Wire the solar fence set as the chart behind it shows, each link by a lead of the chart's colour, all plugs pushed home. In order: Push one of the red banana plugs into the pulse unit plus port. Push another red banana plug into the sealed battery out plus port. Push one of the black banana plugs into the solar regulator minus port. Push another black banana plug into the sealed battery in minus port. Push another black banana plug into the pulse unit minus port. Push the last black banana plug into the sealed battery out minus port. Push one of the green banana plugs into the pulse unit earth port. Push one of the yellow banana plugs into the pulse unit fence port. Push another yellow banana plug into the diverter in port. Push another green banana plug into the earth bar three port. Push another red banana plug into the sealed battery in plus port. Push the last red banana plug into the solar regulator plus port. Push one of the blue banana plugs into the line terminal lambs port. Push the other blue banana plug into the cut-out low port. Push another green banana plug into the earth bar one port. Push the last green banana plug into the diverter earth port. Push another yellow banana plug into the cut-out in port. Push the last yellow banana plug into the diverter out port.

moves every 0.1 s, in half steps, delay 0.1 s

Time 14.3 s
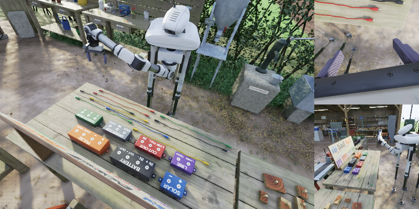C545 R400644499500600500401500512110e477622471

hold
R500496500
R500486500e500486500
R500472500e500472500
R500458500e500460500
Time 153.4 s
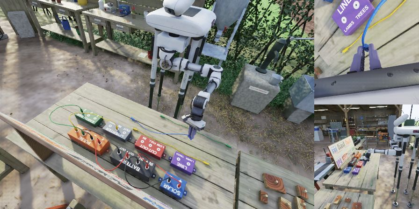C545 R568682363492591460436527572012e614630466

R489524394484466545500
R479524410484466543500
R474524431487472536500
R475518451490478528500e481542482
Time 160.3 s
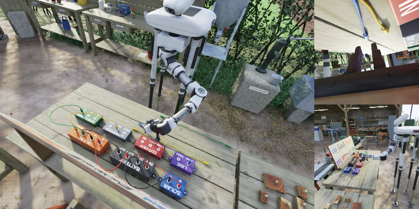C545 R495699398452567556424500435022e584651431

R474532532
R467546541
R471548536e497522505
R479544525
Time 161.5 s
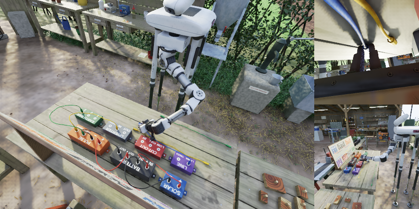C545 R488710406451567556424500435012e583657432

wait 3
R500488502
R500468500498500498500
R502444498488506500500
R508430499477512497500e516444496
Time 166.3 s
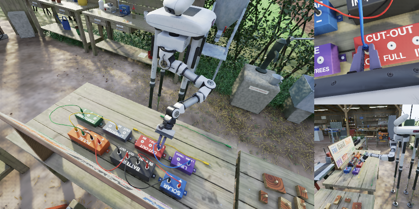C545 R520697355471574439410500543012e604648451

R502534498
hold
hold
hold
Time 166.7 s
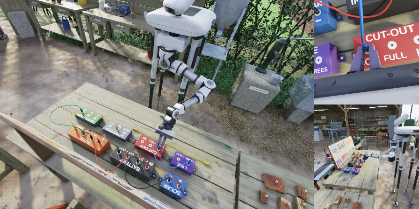C545 R520698355470573438410500543012e604649451

R502512498
R502500500506498497510
R502498500
R502498498502500498500
hold
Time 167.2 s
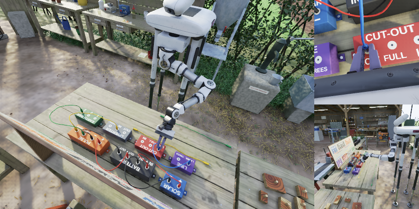C545 R520698355471574439410500543012e604649451

hold
hold
R501500504
R504496512
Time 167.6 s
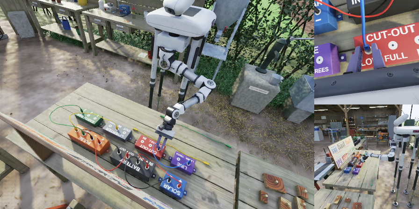C545 R520698355471574439410501543022e604648451

R509490521502498502500
R517484534511492505500
R521482548521486507500e517478520
R525480559532476510500e517470518
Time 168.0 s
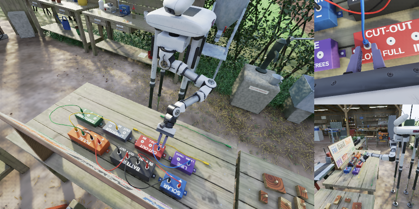C545 R522696359472576441409498541022e606647453

R526482567540470512500e517472520
R528482571545466516500e515474520
R526486573547466516500
R526486573547466516500
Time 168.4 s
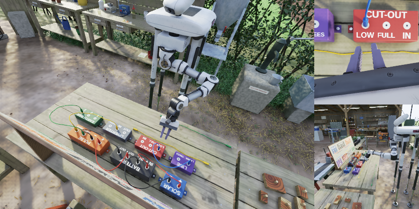C545 R527692372474586456404482520022e609642458

R526488573547466516500
R526488573547466516500e516494530
R526490573547466516500e517494532
R526490573547466516500e517498536
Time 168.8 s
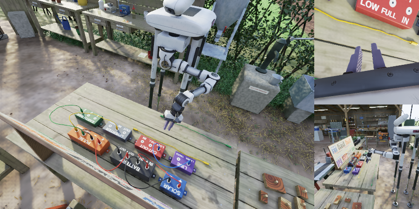C545 R533689387472594479405469489022e612640463

R526492573547466518500e516504538
R525494573547466518500e516506542
R523498574547466516500
R521502574547466516500
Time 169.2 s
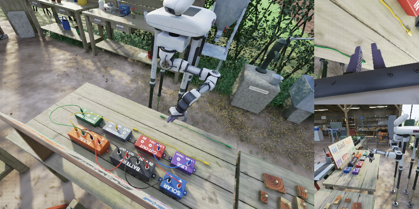C545 R538688401463593501416467457022e616640471

R518508572545466516500
R512518569545466516500
R505528564547466516500
R495536551547466516500e500530530
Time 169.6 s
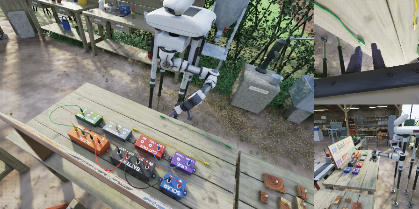C545 R541689416450585519433476430022e618644481

R489540534545468516500e499530522
R484536518536474513500
R485530510528480510500
R490516503515488506500
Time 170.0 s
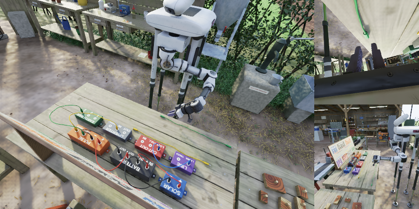C545 R540697424436570530452494412022e618651486

R498506500506496501500
hold
hold
R483516508
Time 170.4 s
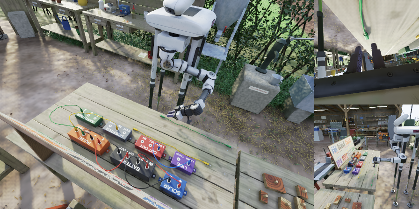C545 R538699424433567532457500410022e618653486

R466532517
R454546521498502500500
R458548518
R471542512500502500500
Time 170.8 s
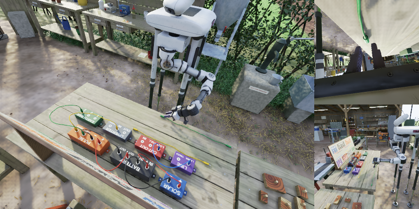C545 R533704427433567532456500410022e617656486

R485532508
R494518503
hold
R498510500500502498478
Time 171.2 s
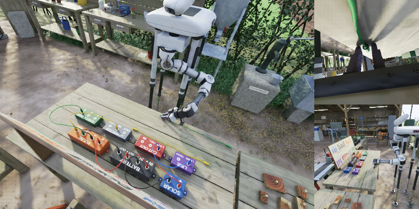C545 R529710429433567533456499410022e615660485

hold
hold
hold
hold
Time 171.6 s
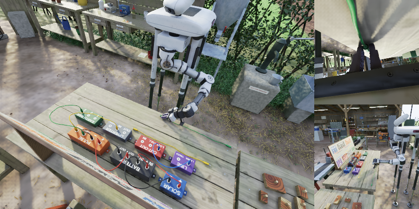C545 R529710429433567533455499411012e615660485

hold
hold
hold
R498484500
R498458500498502498500
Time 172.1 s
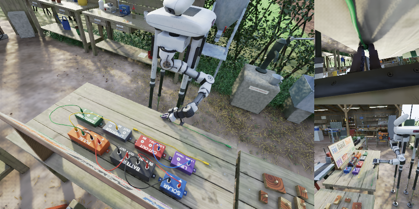C545 R529710429434567533455500411012e615660485

R494428501493508493500e510452482
R486412500486518486500e509432460
R460406502479528477500e498418428
R432410502472536472500e484410399
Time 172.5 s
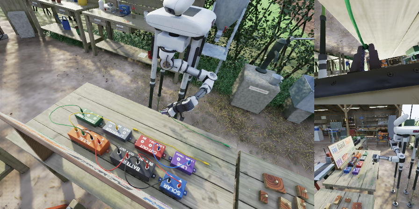C545 R527695429442574534448497415012e617651481

R405428501470538472500e457408369
R389448500468538472500
R381472499466536474500
R377486499464536477500
